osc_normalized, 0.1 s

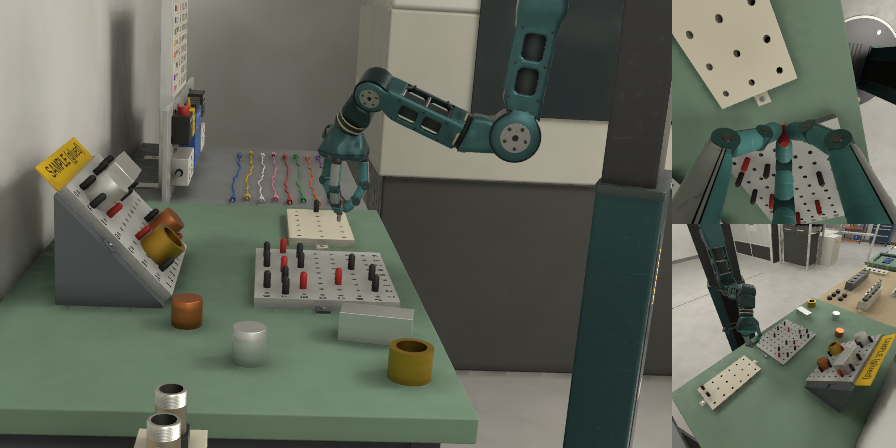R 412 38 95, 1 0 -100, -90 43 -1, 5, tips 0 -11 151, 9 5 151, -9 5 151. Base. Camera -238 1686 499, 36 -90 -24, -92 -38 6

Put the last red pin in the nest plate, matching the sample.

[-0.102, 0.111, 0.000, 0.003, -0.011, 0.019, 0.73, 0.000, 0.000, 0.000, 0.000, 0.000, 0.000, 0.000, 0.000, 0.000, 0.000, 0.000, 0.000]
